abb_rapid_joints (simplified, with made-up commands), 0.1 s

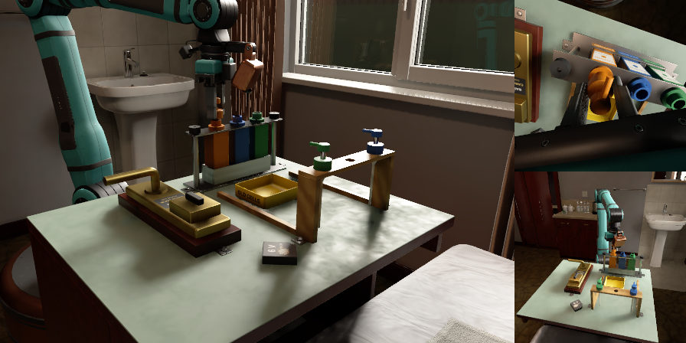R joints -18 -18 117 0 81 -9, 448 126 176, 0 0 -100, -46 89 0, 32. Camera 1263 -512 386, -68 65 -33, 69 73 1
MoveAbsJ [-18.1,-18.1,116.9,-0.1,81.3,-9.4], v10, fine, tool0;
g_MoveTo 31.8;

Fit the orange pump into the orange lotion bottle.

MoveAbsJ [-18.1,-18.0,118.0,-0.1,80.2,-9.9], v50, fine, tool0;
g_MoveTo 0.0;
